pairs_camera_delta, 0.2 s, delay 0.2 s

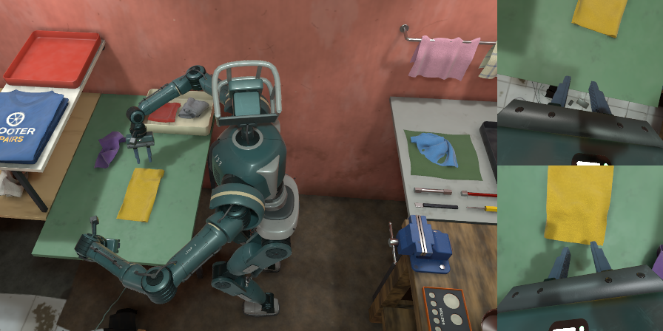R -450 -25 1828, 5 86 51, -98 14 -14, 39. L -498 289 1535, 4 18 98, 100 5 -5, 36. Base. Camera 2274, -1 -61 -79

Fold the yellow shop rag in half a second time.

R: position x=+7 y=+10 z=-6 rotation rx=+2.9 ry=-12.4 rz=-9.8 | L: position x=+0 y=+0 z=+0 rotation rx=+0.0 ry=+0.0 rz=+0.0
